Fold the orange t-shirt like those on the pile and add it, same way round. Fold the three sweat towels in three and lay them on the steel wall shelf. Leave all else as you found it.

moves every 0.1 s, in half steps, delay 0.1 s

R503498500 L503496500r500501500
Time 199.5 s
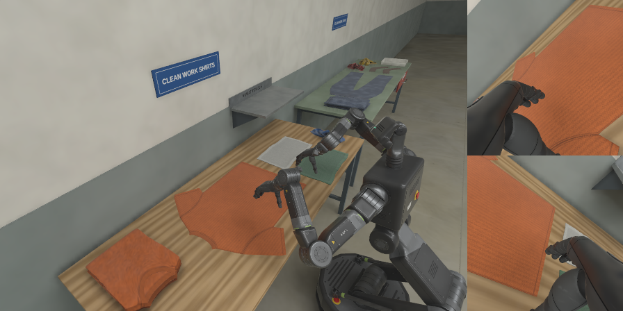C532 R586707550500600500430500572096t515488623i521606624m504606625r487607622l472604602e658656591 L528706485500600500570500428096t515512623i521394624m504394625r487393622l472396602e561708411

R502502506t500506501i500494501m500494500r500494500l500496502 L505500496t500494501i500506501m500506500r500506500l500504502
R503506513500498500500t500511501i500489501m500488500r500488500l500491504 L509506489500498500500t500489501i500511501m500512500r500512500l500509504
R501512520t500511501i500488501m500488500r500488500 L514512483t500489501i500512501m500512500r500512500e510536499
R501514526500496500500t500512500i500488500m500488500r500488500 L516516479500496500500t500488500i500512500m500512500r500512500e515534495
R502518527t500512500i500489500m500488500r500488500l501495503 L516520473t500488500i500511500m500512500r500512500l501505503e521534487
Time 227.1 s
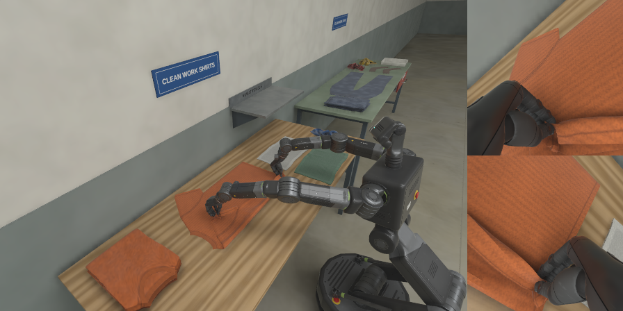C532 R558750593530593477426537557000t515538625i521552626m504552625r487547622l473549610e641691585 L460749514502600498579497439000t514458625i522449626m503450626r488454622l473451609e547679469

hold
R503498500501500502500t501512496i500495498m500499499r500502500l499503500 Lt505465481i497520490m501508495r500497500l499497500
R500500503503500503500t500497499i500508501m500512501r499512501l497510502 Lt503488494i499501499m501493500r499485502l495487502
R498500504504500505500t500479500i500523501m500526501r499528501l497530502 Lt501519500i499478501m501474501r499466502l496472502
R497498505502500506500t500471500i500529500m501527501r499532501l500532500 Lt501532500i500471500m501469500r499468500l501468500
R497498505504500507500t500474500i500523499m501518499r501521499 L504496502t501538500i499473498m501475499r501478498l503476498
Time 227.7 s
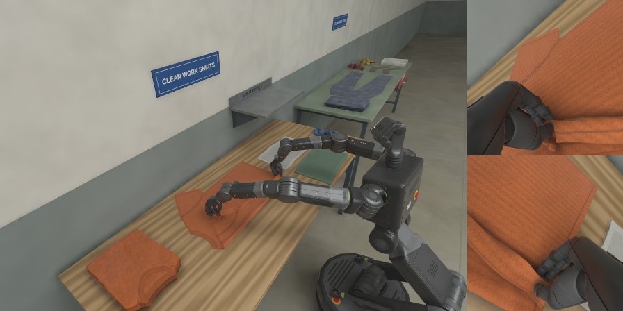C532 R557750593528594479426535557023t515529625i521566627m503568626r486565623l469567612e641691585 L460749514502600498579497439011t515463624i521439627m504435626r486431624l468432612e547679469

R497498505505500506500i500513498m500511499r502510499l502509498 Lt500522500i500482498m500487499r501490498
R497498505505500506500t500495499r501507499l501506498 Lt500507500i500493499l502495499
R495496507505500506500l501504499 L504496499
R495498507505500506500 Lt500499500
R495498507505500506500e497512497
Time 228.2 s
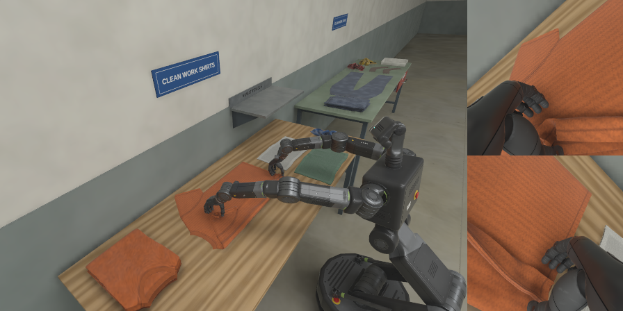C532 R555750595523596483424529558059t515509624i521584625m504584626r487584622l472586609e642691586 L460749514502600498579497439061t515491625i521416625m504416625r487416622l472414610e547679470

R494498505504500507500
R494496508504500507500
R494496508505500506500
R492496509505500506500 L504494499
R489494509505500509500 L503492500
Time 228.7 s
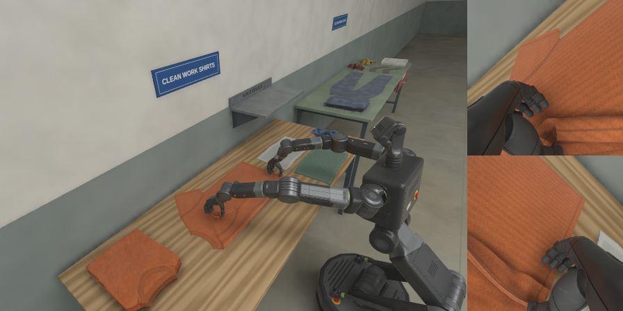C532 R552750597517598487423522559060t515509624i521584625m504584626r487585622l472587609e642692587 L460749514502600498579497439060t515491624i521416625m504416625r487416622l473414610e547679470

R489494509505500509500 L503490500
R489492509506500508500 L504490502
R491490508506500508500 L504488499
R491490508506500508500 L504486499
R494490508505500509500 L504486499e497508497
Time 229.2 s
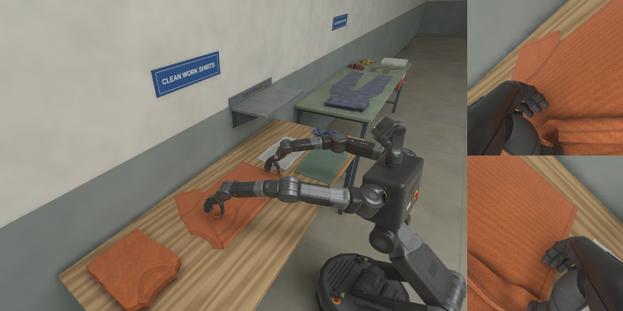C532 R548749600511599492421513560060t515509624i521584625m504584626r487585622l472587609e642692586 L460747514502600498579497439060t515491624i521416625m504416625r487416622l473414610e547679470

R495486507504500507500 L504484499e496508495
R497482505505500506500 L506484498e498502494
R497480505505500506500 L507478499e499496496
R497476505505500506500 L506474498e499496498
R498472504504500507500 L507472496e500494494
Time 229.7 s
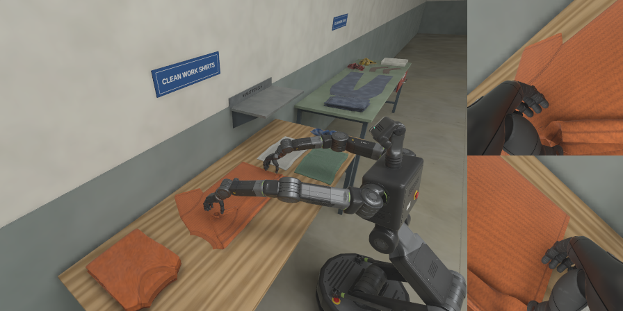C532 R546746602505600496421506561060t515509624i521584625m504584626r487585622l472587609e643690587 L460744514502600498579497439060t515491624i521416625m504416625r487416622l473414610e547677468

R498470501502500506500 L509470498e498494494
R500468503504502505500 L509470498e499496490
R500468503504500505500 L509470498
R500476503 L506478498
hold
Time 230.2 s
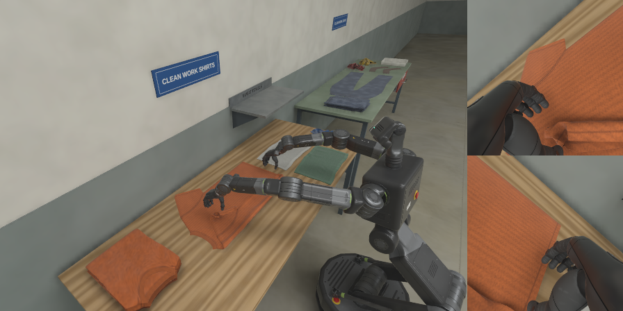C532 R544739603501600500421500561060t515509624i521584625m504584626r487585622l472587609e644687588 L461737514502600498579497439060t515491624i521416625m504416625r487416622l473414610e547674465

hold
hold
hold
hold
R504496499 L504494499
R506496498
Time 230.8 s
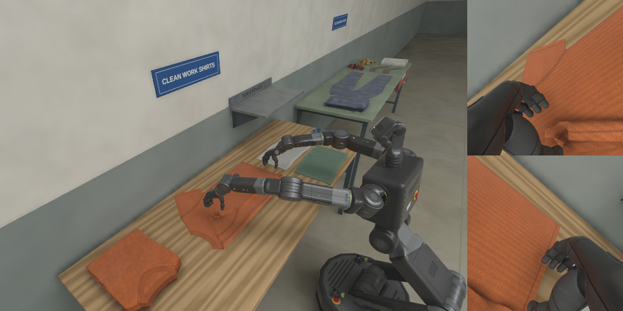C532 R544738603500600500421500561060t515509624i521584625m504584626r487585622l472587609e644686588 L461737514502600498579497439060t515491624i521416625m504416625r487416622l473414610e547674465

L504494499
hold
hold
hold
R512498495503500503500
R521498490504500505500
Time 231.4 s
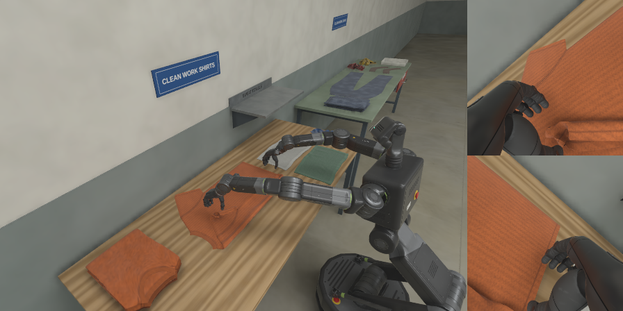C532 R544738603500600500421500561060t515509624i521584625m504584626r487585622l472587609e644686588 L461736513502600498579497439060t515491624i521416625m504416625r487416622l473414610e547673465

R525498486506500508500
R528498484505500509500
R531500481506500510500
R531502481506500510500
R528502481509500511500
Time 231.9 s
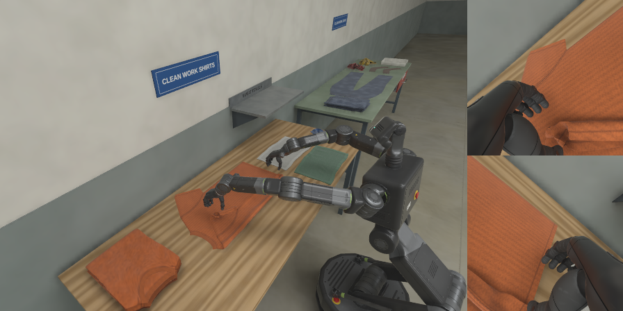C532 R550738600493600505421492561060t515509624i521584625m504584626r487585622l472587609e651684595 L461736513502600498579497439060t515491624i521416625m504416625r487416622l473414610e547673465

R527504482509500511500
R525506484509500513500
R524510488509500513500
R519516489510500512500
R517522489510500512500
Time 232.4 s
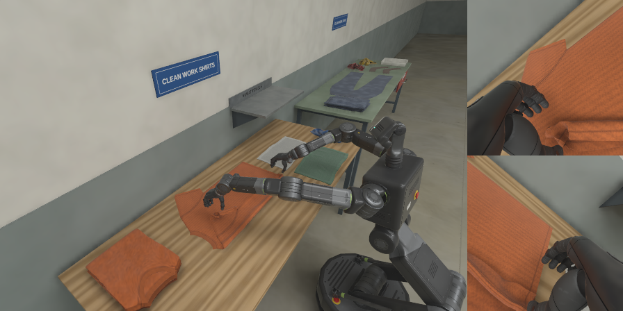C532 R555740596483598514423478559060t515509624i521584625m504584626r487585622l472587609e657683601 L461736513502600498579497439060t515491624i521416625m504416625r487416622l473414610e547674465

R512526490506500510500
R507526496504500507500
R500528503
R495526507
R489516509
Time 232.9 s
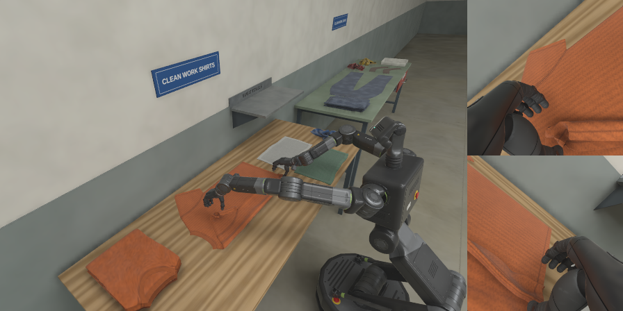C532 R557746594475595519425469558060t515509624i521584625m504584626r487585622l472587609e659688602 L461736513502600498579497439060t515491624i521416625m504416625r487416622l473414610e547674465

R486504512
R485498513
R482498516
R479498518
R477498519
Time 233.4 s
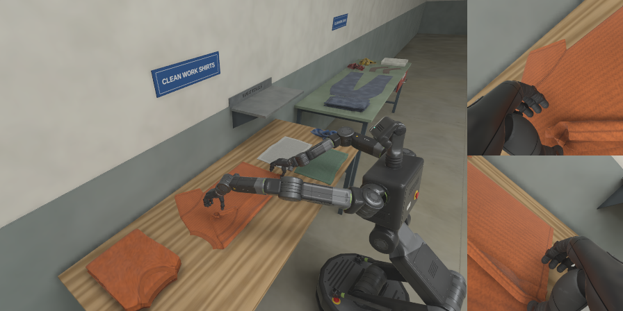C532 R553749598475595519425469558060t515509624i521584625m504584626r487585622l472587609e656690600 L461736513502600498579497439060t515491624i521416625m504416625r487416622l473414610e547674465

R476498521
R476498521
R474496522
R471496522
R471496525
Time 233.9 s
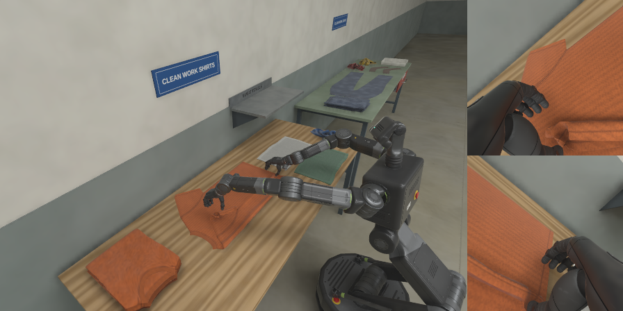C532 R546749602476595519425469558060t515509624i521584625m504584626r487585622l472587609e652692597 L461736513502600498579497439060t515491624i521416625m504416625r487416622l473414610e547674465

R471498522
R473498523
R473496523
R473492523
R473488523e470526465
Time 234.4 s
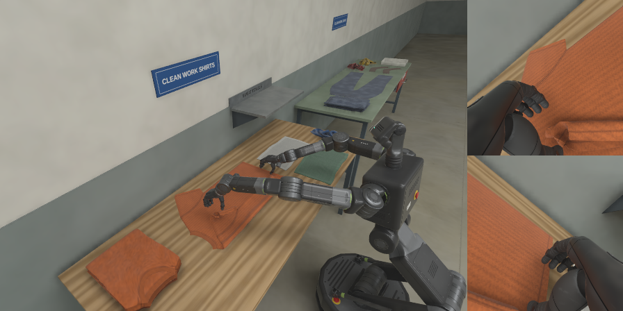C532 R537749609476595519425469558060t515509624i521584625m504584626r487585622l472587609e646694591 L461736513502600498579497439060t515491624i521416625m504416625r487416622l473414610e547673465

R476480521e473526465
R480474517e476518465
R486468512
R492470509500500500500
R495468507
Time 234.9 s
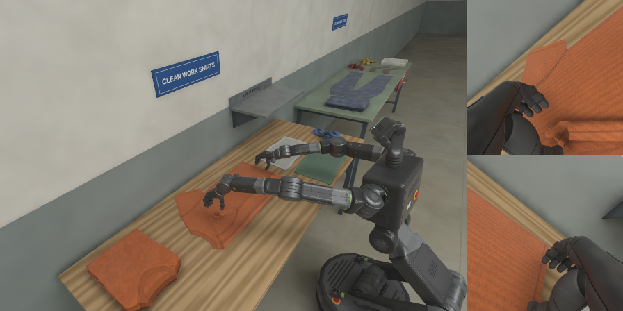C532 R531745614476595519425469558060t515509624i521584625m504584626r487585622l472587609e640698584 L461736513502600498579497439060t515491624i521416625m504416625r487416622l473414610e547673464

R498470504499500498500
R500472503497500497500
R500470503
R501474502499500498500
R504476502497500497500
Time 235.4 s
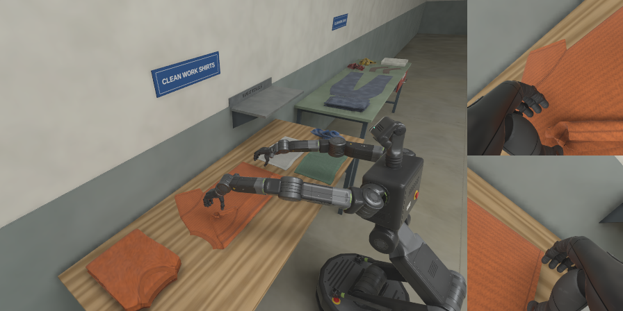C532 R529738616477596517424472558060t515509624i521584625m504584626r487585622l472587609e637695579 L461736513502600498579497439060t515491624i521416625m504416625r487416622l473414610e547673464

R504478499
R504480499499500498500
hold
R506494498
hold
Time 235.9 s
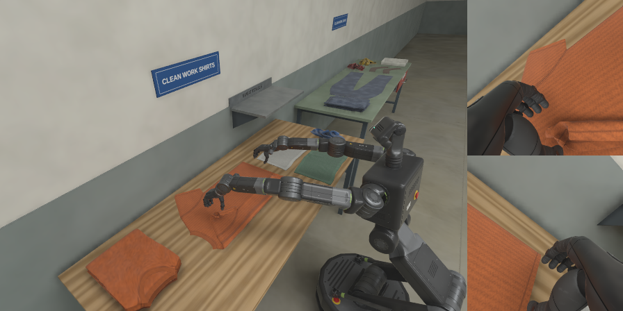C532 R528733616479597516423474559060t515509624i521584625m504584626r487585622l472587609e635692575 L461736513502600498579497439060t515491624i521416625m504416625r487416622l473414610e547673464

hold
hold
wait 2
R509496498
hold
hold
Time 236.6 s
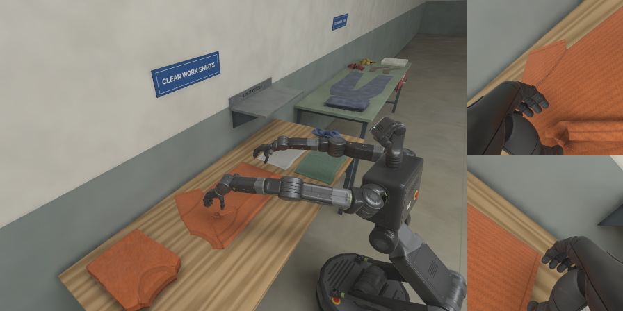C532 R529733616479597516423474559060t515509624i521584625m504584626r487585622l472587609e635692576 L461736513502600498579497439060t515491624i521416625m504416625r487416622l473414610e547673464

hold
L518494490501502502500
L531488484503504503500e506474448
L544482478504506505500e511466427
L551480477505506506500e516464426
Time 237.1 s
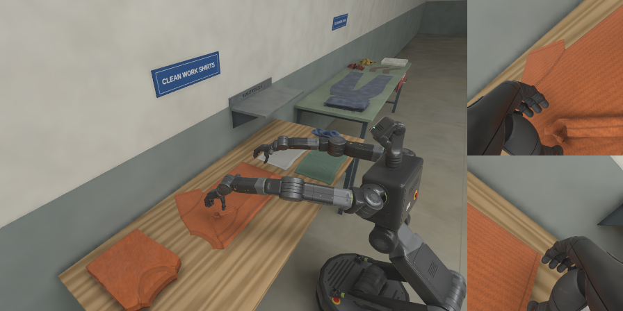C532 R529733616479597516423474559060t515509624i521584625m504584626r487585622l472587609e636692577 L463736512501600499579498438060t515491624i521416625m504416625r487416622l473414610e548670459

L559482473505508506500e521462427
L565480471508508506500e527462424
L569478467508510506500
L572478465508510506500
R504496499 L572478465506510508500
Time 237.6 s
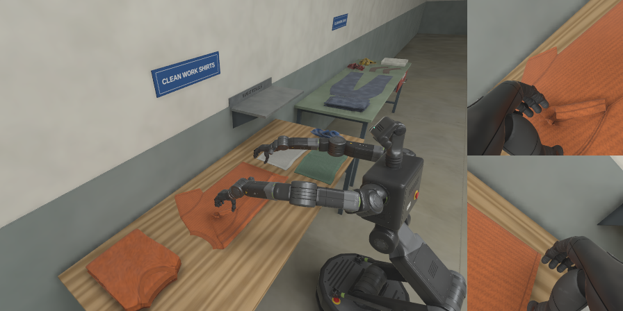C532 R529733616479597516423474559060t515509624i521584625m504584626r487585622l472587609e636692577 L477731505495600505574507433060t515491624i521416625m504416625r487416622l473414610e554659438

L575478465506510508500
L575476465506510508500
L572476465508510506500e548490430
L569478467508510506500
L565480468506510508500
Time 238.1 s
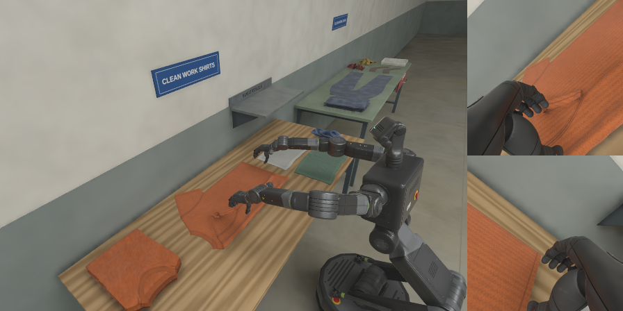C532 R529733616479597516423474559060t515509624i521584625m504584626r487585622l472587609e635692576 L495726496489599513567517428060t515491624i521416625m504416625r487416622l473414610e566654418

L559482473505508506500
L552482474504506505500
L544484478504506505500
L535488483504506505500
L521492490
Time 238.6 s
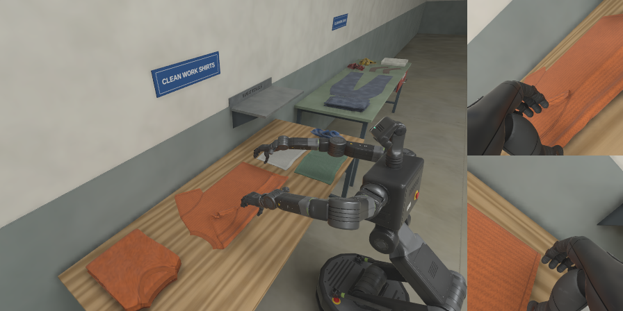C532 R529733616479597516423474559060t515509624i521584625m504584626r487585622l472587609e635692576 L509722489484597519561525424060t515491624i521416625m504416625r487416622l473414610e578652405

L510496497
hold
hold
hold
hold
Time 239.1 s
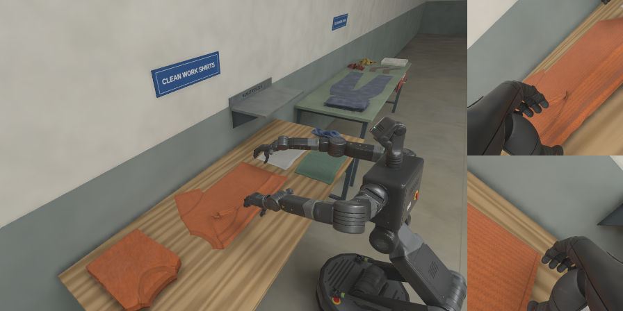C532 R529733616479597516423474559060t515509624i521584625m504584626r487585622l472587609e635692576 L512721487484597520559526424060t515491624i521416625m504416625r487416622l473414610e580653403

hold
L500498500
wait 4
L504496499
L505496496
L505496490500498500500
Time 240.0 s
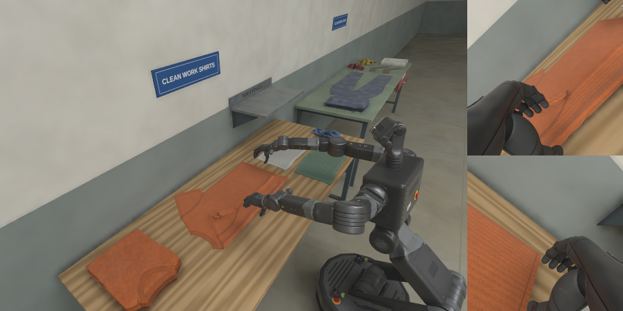C532 R529733616479597516423474559060t515509624i521584625m504584626r487585622l472587609e635692576 L511721487484597520559526424060t515491624i521416625m504416625r487416622l473414610e580653403

L504498486e505516485
L506496482502498499500e507526478
L509498479502498499500e509532474
L509500477502496499500e511532472
L510502478e511536472
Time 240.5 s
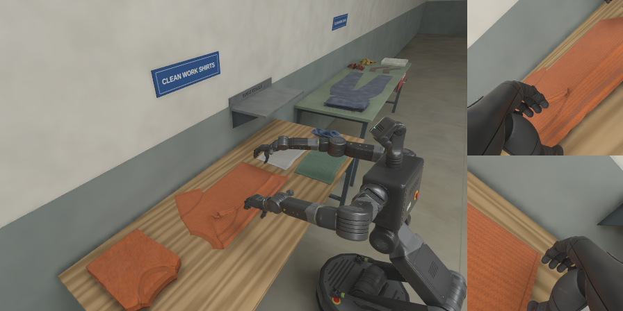C532 R529733616479597516423474559060t515509624i521584625m504584626r487585622l472587609e635692576 L512721484484597521561526425060t515491624i521416625m504416625r487416622l473414610e582657399

L512502480500498497500e511542472
L513504484500498497500e509548474
L514506488e508550475
L515508493502500499500e505552478
L514508498e502554480
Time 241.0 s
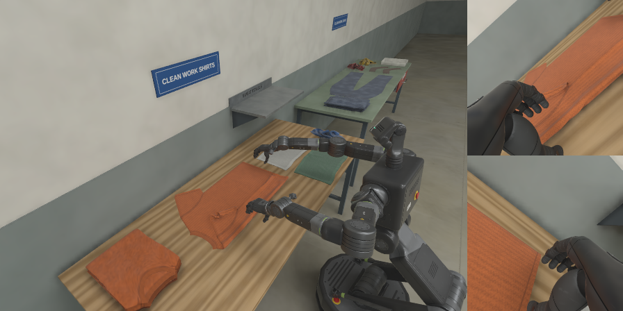C532 R529733616479597516423474559060t515509624i521584625m504584626r487585622l472587609e635692576 L514723479485597521563526427060t515491624i521416625m504416625r487416622l473414610e586667391

L513506502e497552487
L512506508e494550492
L512504511499502498500e492546497
L512502514e492544497
L509500513498504501500e490538501
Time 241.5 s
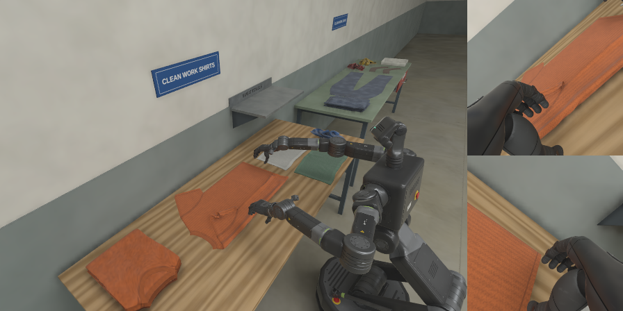C532 R529733616479597516423474559060t515509624i521584625m504584626r487585622l472587609e635692576 L517725479486597522563526426060t515491624i521416625m504416625r487416622l473414610e585680388

L507498515e490534501
L507498515498502504500e488528505
L507494515498502504500e488522508
L506496513e490516506
L505494509498502501500e493516504
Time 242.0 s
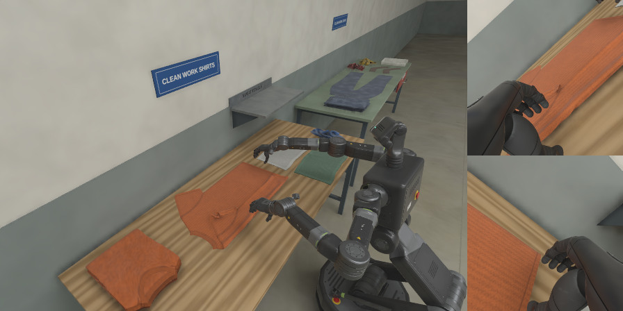C532 R529733616479597516423474559060t515509624i521584625m504584626r487585622l472587609e635692576 L518725483485597521560526425060t515491624i521416625m504416625r487416622l473414610e582688389

L504494507e494510502
hold
hold
hold
hold
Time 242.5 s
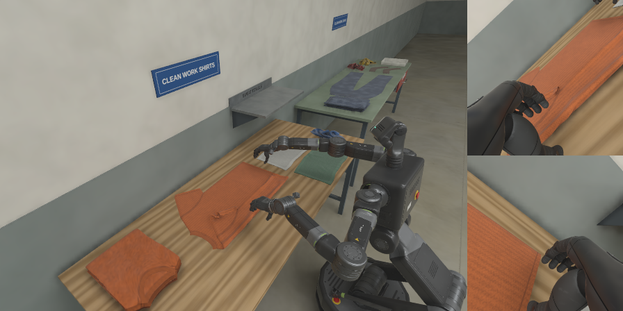C532 R529733616479597516423474559060t515509624i521584625m504584626r487585622l472587609e635692576 L519725485485597521559526424060t515491624i521416625m504416625r487416622l473414610e581691390

L503496500 B501501500
B507505497
B517512493
L497500503498500501500 B528519488
L493504504 B539526485
B546531482
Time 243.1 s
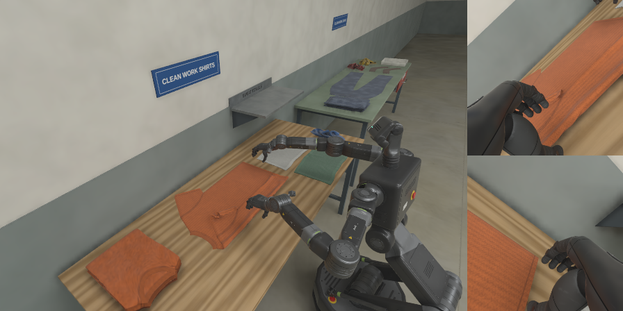C532 R525732619479596516425473560060t515509624i521584625m504584626r487585622l472587609e629692577 L512724488484596521558526423060t515491624i521416625m504416625r487416622l473414610e572691393

B551535480
B552535479
B551534479
B547531481
B539527484
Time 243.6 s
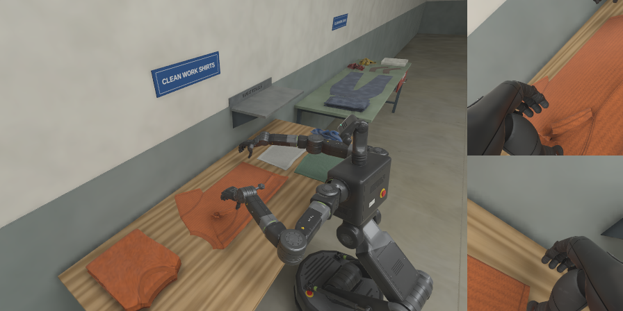C532 R502733638481597518429474565060t515509624i521584625m504584626r487585622l472587609e605692588 L480725508486597522552526419060t515491624i521416625m504416625r487416622l473414610e534691408

B531521487
B520514491
B509506496
hold
hold
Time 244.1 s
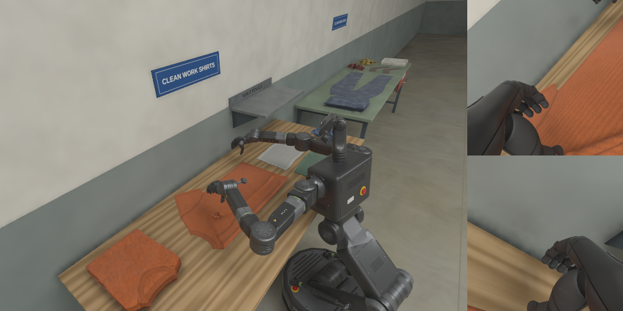C532 R491734649482597518432474568060t515509624i521584625m504584626r487585622l472587609e593692595 L464725520487597522549525416060t515491624i521416625m504416625r487416622l473414610e514691417

R510498494499500498500t500505500i500495500m500495500r500495500l500495500 L505504493501498502500t500499500i500501500r500502500l500502500 B500500500
R503506492497498497500t500506500i500497500m500499499 L500514487t500494500i500504500m500502500
R503506492496496495500t500503500m500498500r500499500l500499500 L500520482503496500500t500498500i500502500l500501500
R508502491496496495500t500502500i500499500m500499500r500498500l500499500 L504520480504494502500t500496500i500502500
R515498490497498497500t500507500i500496500m500497500 L509524477504494505500t500501500m500501500
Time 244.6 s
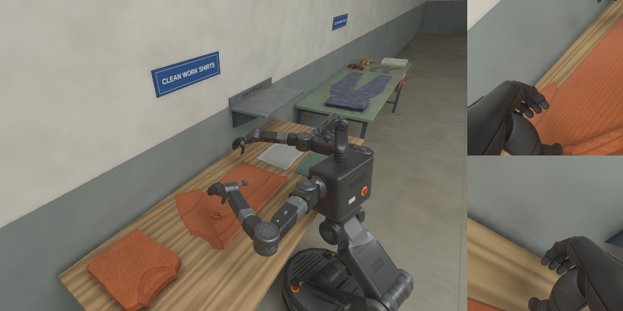C532 R493734647483597517430476568053t515514624i521581625m504582625r487581622l472582609e593692595 L465727517486596523550527418055t515488624i521418625m504417625r487417622l473415610e517690415

R517500489495498497500t500501500i500499500m500499500 L507528478504496505500
R517504489495496494500t500506500i500496500m500498500 L506536482504496502500l500501500
R512506487495496494500t500497500i500501500m500499500 L502540487503496500500
R512508487495496494500 L503540492
R514508485493496495500 L503538495
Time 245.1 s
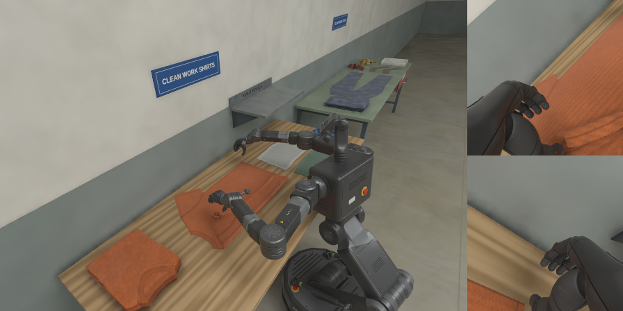C532 R496735644487598512428482567045t515518624i521578625m504579625r487580622l472582609e596692599 L466736513483595526553531421055t515488624i521419625m504418625r487417622l473416610e522689411

R517508486495496497500 L502538499
R517510486496496495500 L500538503
R515512484495496494500 L500534503
R515512484495496494500 L500528506
R517510486496496495500 L495514510
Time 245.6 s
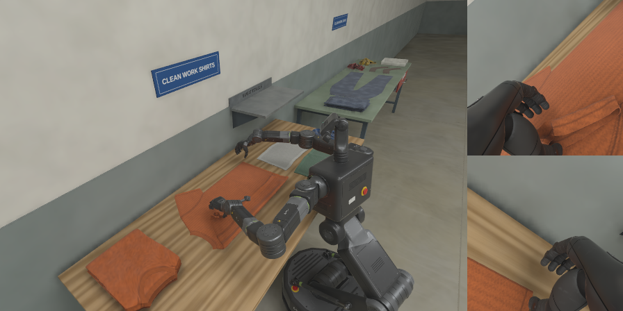C532 R499738641491599507425488565049t515515624i521579625m504579625r487580622l472582609e599692603 L465747512483595525553531421055t515488624i521419625m504418625r487417622l473416610e520690413

R517512486496496495500 L493502516501498502500
R515514487496498495500 L490498522
R514516485496498495500 L488498523
R514514488496498495500 L485498526
R514514488497498497500 L484496527
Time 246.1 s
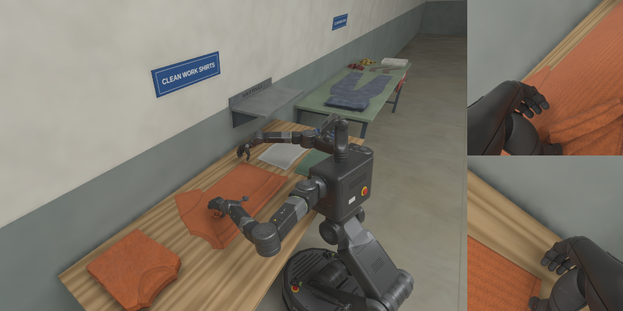C532 R502742637495600504423494563049t515515624i521579625m504579625r487580622l472582609e602694605 L463749517482595526553531421055t515488624i521419625m504418625r487417622l473416610e515691416

R513514491497498497500 L483496530
R512512492497498497500 L482496531
R509510492 L482496531
R509508492499498498500 L479496531
L479498531
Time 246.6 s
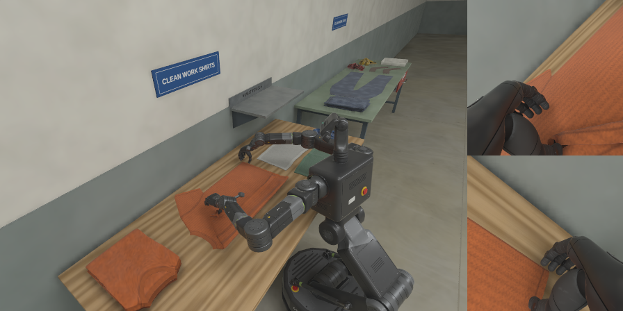C532 R505746635498600502422497562049t515515624i521579625m504579625r487580622l472582609e604695607 L458749524483595526553531421055t515488624i521419625m504418625r487417622l473416610e509692423

L479498531
L481498530
L479496528
L479496528
L480496525
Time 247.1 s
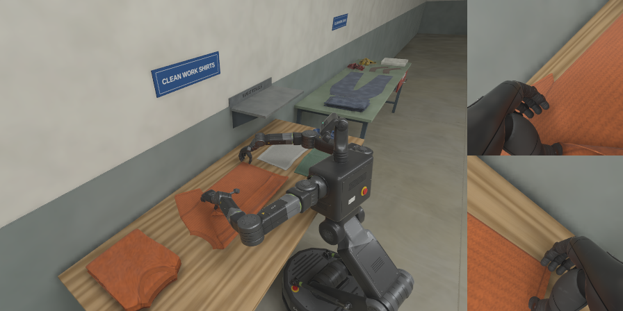C532 R505747634499600501421498561049t515515624i521579625m504579625r487580622l472582609e604696607 L452749533483595526553531421055t515488624i521419625m504418625r487417622l473416610e502693430

L481498521
L482496518
L482496518
L482494516498500501500
L485492516497498500500
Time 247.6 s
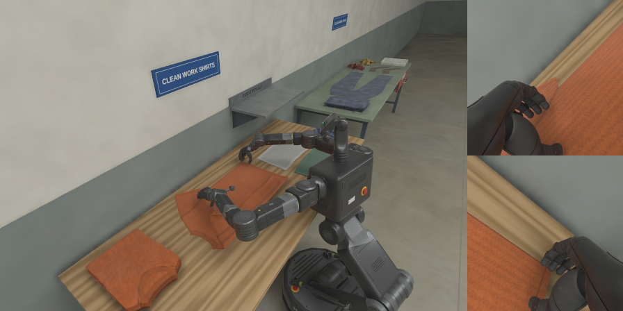C532 R505747634499600501421498561049t515515624i521579625m504579625r487580622l472582609e604695607 L446749538482595526553531421055t515488624i521419625m504418625r487417622l473416610e498694437

L486488515
L489486512497496497500
L489486509497496497500
L491486508496496498500
L492488509497496500500
